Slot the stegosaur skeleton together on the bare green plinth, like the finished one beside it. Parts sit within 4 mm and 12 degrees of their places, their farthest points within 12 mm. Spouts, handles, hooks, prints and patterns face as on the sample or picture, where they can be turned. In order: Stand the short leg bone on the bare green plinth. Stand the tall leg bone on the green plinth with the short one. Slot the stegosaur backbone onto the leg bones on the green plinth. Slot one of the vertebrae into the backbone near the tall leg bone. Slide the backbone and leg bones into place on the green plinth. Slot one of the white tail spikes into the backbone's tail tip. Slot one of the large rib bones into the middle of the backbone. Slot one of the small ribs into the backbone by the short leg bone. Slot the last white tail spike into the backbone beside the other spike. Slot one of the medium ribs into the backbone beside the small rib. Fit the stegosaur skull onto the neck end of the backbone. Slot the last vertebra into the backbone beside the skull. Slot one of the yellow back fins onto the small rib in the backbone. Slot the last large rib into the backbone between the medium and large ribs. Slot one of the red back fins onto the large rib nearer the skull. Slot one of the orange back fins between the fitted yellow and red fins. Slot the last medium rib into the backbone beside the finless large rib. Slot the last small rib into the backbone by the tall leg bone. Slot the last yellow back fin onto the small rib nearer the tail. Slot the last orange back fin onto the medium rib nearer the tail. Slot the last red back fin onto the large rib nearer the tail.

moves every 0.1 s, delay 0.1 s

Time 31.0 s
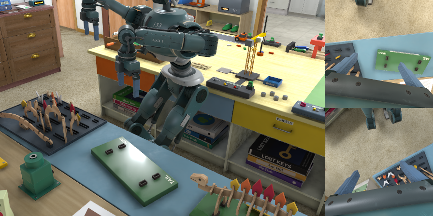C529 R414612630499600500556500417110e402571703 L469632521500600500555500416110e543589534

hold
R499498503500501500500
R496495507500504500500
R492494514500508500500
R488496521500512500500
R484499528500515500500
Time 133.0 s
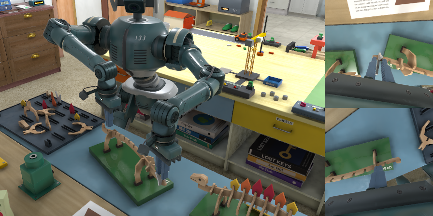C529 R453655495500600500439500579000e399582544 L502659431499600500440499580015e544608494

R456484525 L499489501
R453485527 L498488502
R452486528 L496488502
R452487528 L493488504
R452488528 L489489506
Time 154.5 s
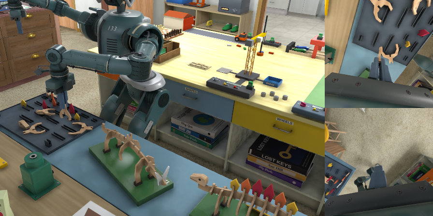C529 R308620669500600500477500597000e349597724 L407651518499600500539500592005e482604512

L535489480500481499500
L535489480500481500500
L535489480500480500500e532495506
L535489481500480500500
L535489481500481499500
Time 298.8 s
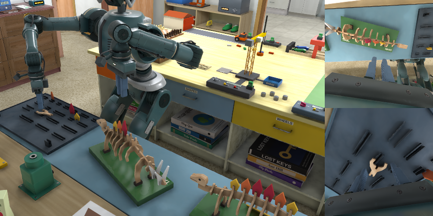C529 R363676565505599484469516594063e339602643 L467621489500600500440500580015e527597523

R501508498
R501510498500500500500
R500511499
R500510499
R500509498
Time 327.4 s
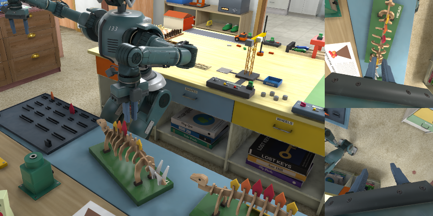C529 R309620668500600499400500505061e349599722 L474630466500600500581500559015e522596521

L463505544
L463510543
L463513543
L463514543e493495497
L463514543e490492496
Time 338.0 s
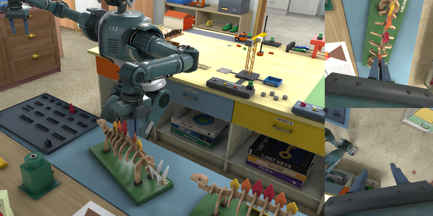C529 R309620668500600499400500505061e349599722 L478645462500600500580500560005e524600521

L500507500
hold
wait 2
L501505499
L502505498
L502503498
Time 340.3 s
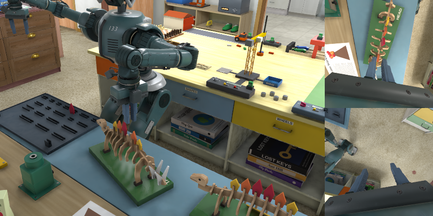C529 R309620668500600499400500505061e349599722 L475633466499600500579500561015e523597521

L466502542500494500500e503499502
L465510543501493500500e499496500
L465513542501493500500
L465516542501494500500
L465517542500494501500
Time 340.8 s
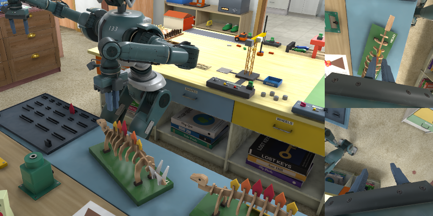C529 R309620668500600499400500505061e349599722 L457635489500600500571500571015e524597522

L466517542500494501500
L466517542501494501500
L466517542501494500500
L466517541501493500500e475488491
L466517541500493501500e471485492
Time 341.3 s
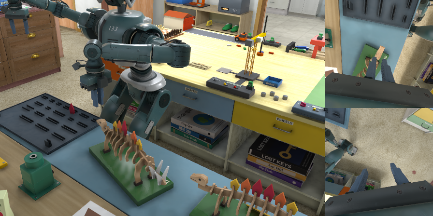C529 R309620667500600499400500505061e349599722 L439644512500600500562500578015e516594518

L467517541500494501500
L467517541501494500500
L466516541501494500500
L466517541500494501500
L467517541500494501500e451491499
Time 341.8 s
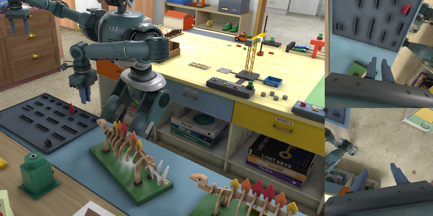C529 R309620667500600499400500505061e349599722 L422653534500600500553500585015e497588514

L467517540500493501500e448492502
L467517540500493500500e446495505
L467518539501494500500e446500508
L469518537501495501500
L474516532500495501500
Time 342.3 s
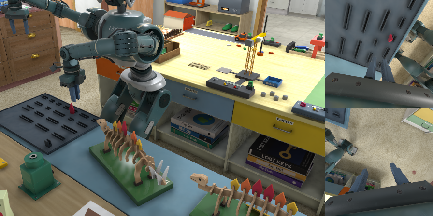C529 R309620668500600499400500505061e349599722 L405662555500600500543500590015e469585516

L479514525500496501500
L485513517500497500500
L492511510
L497506505
hold
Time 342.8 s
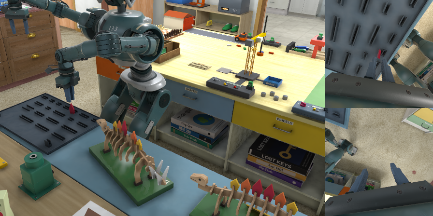C529 R309620668500600499400500505061e349599722 L397669566500600500538500592015e453588521

L500500500
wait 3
L500503499
L499507499
L499511500
L500514500
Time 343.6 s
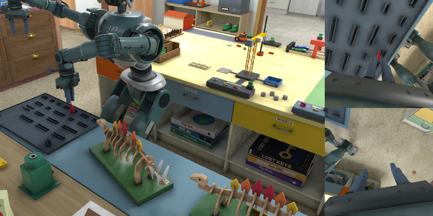C529 R309620668500600499400500505061e349599722 L397670565500600500538500592015e452589521

L500515500500501501500
L500514500
L500510500500500500500
L500506500
hold
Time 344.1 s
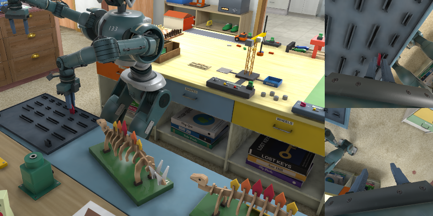C529 R309620668500600499400500505061e349599722 L397677565499600500539500592015e451592521

hold
L500500500500500500485
hold
hold
hold
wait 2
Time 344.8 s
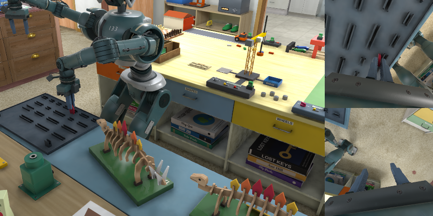C529 R309620668500600499400500505061e349599722 L397678566500600500539500592009e450593521

hold
hold
L500493500
L501484499e505488500
L505472494500501500500e514481498
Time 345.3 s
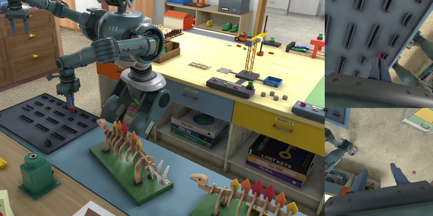C529 R309620667500600499400500505061e349599722 L397677566500600500539500592004e451592521

L510465487500502500500
L518464477500504500500
L526468468500505500500
L531473462500506500500
L533478460500506499500
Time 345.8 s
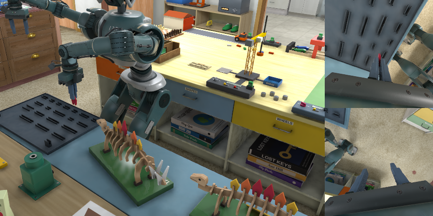C529 R309620668500600499400500505061e349599722 L404660556499600500543501590004e466584517

L534480459500507499500
L534480459500507499500e552502499
L534480459499506500500e551504502
L534480458499506499500e546507504
L534480458499507499500e542509506
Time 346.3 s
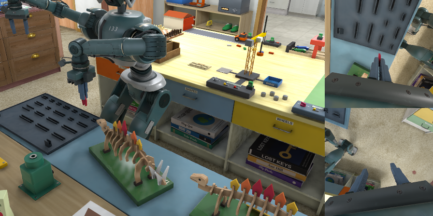C529 R309620668500600499400500505061e349599722 L423648533499600500554501584004e494586514

L533480458500507499500e538510507
L533481459500506500500e534511508
L533481459499506500500
L534480458499507499500
L534480458499507499500
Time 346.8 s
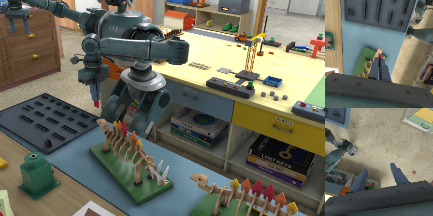C529 R309620667500600499400500505061e349599722 L439639513499600500563501578004e514591518

L533480458500506499500
L533480458500506499500
L533480458499507499500
L533480458499507500500
L534481458499507500500e502496502
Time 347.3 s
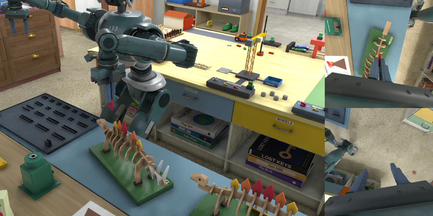C529 R309620668500600499400500505061e349599722 L458627488499600500573500568004e522595521

L533485458499506499500e499494501
L530499461499506499500e499499500
L526515467499505499500e501504500
L516528480e504507501
L506532492499501500500
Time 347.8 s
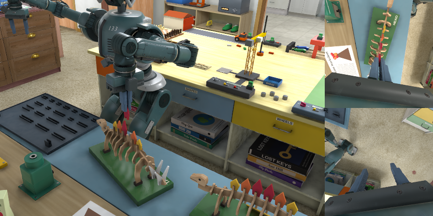C529 R309620667500600499400500505061e349599722 L473626469499600500580500561004e523595521

L500527499
L500519500
L499509500500500500500
hold
L499500500
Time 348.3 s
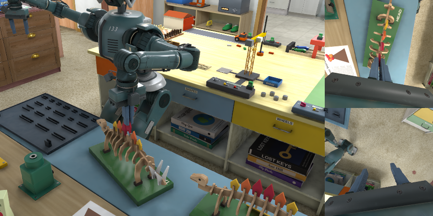C529 R309620668500600499400500505061e349599722 L474637468500600500580501560004e525598522

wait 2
L500502500
L500504501
L500507501
L500508500
L501509500
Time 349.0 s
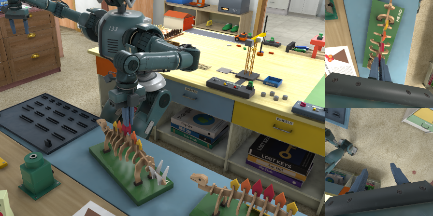C529 R309620668500600499400500505061e349599722 L473638468500600500580501560004e525599522

L501509500
L500509500
L500509500
L500509500
L501507500
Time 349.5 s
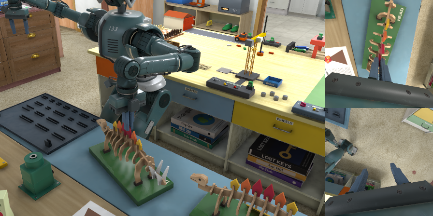C529 R309620668500600499400500505061e349599722 L474642468500600500580501560004e526600522

hold
L501504499501500500500
hold
hold
hold
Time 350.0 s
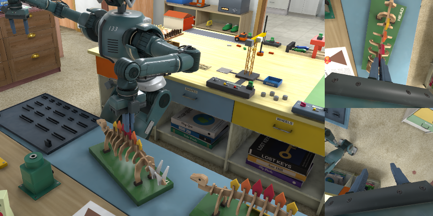C529 R309620668500600499400500505061e349599722 L474643468499600500580501560004e526600522

L501504499
L501502498
L501501499500500500511
L501500499
hold
hold
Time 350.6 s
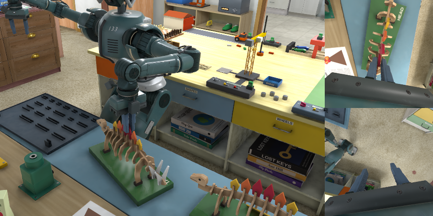C529 R309620667500600499400500505061e349599722 L474644468499600500580500560015e526600522

hold
hold
L500499500
L500497500
L500492500
L500486500
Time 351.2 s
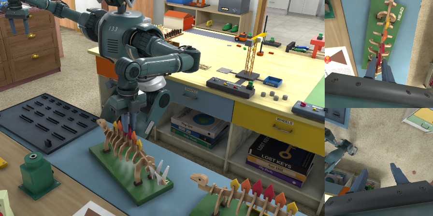C529 R309620668500600499400500505061e349599722 L474643468499600500580501560015e526600522

L500476500
L500469500500500499525
L499467500
L500470499
L500477499
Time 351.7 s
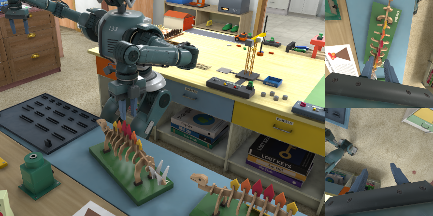C529 R309620668500600499400500505061e349599722 L474630468500600500580500560028e523597521

L500485500
L500492500
hold
hold
hold
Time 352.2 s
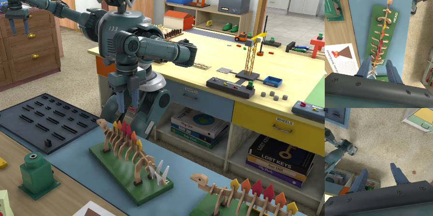C529 R309620668500600499400500505061e349599722 L474623468500600500580500560040e521594521

hold
hold
hold
hold
hold
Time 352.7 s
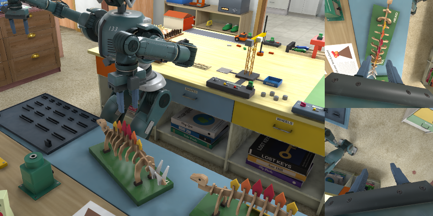C529 R309620668500600499400500505061e349599722 L474623468500600500580500560040e521594521

hold
hold
hold
hold
hold
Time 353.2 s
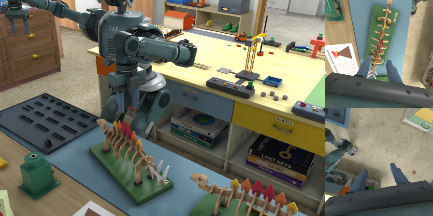C529 R309620668500600499400500505061e349599722 L474623468500600500580500560040e521594521

done
